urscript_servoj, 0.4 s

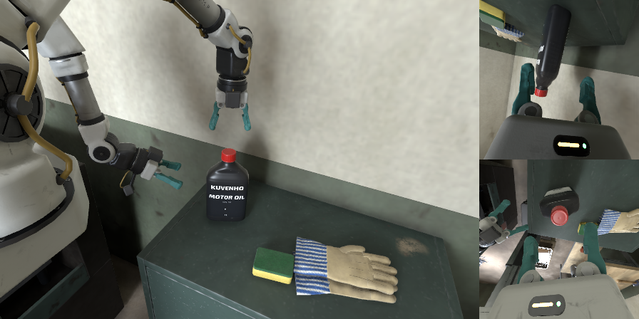R joints -19 49 -33 86 30 54 128, 536 -209 302, 0 0 -100, 49 -87 0, 72. L joints -13 73 9 102 -35 -50 -5, 471 -86 148, 52 -69 -50, 80 60 0, 72. Torso joints 955. Camera -36 -468 592, 79 31 -53, 40 -91 6
servoj([-0.3383, 0.8625, -0.5681, 1.5010, 0.5299, 0.9358, 2.2415]) # right
rq_move(0) # right
servoj([-0.2316, 1.2759, 0.1641, 1.7735, -0.6042, -0.8744, -0.0891]) # left
rq_move(0) # left
set_torso([0.955])

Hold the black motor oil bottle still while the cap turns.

halt
